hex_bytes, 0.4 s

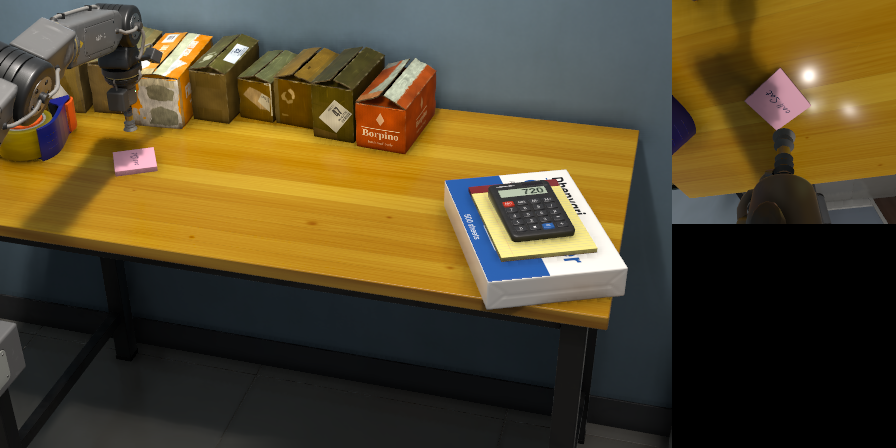R -394 921 1788, 0 100 0, 97 0 -25, 40. Base. Camera 1001, -1 54 84, 100 3 0

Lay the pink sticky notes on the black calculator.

800800800800800800000800867800
